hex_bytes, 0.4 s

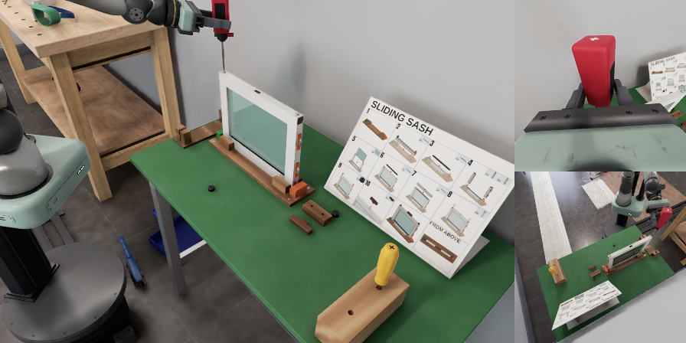R -91 347 1050, 91 26 33, 35 0 -94, 51. Base. Camera 742, 0 63 77, 100 0 0

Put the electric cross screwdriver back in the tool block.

8208067F6800800800A00800800800
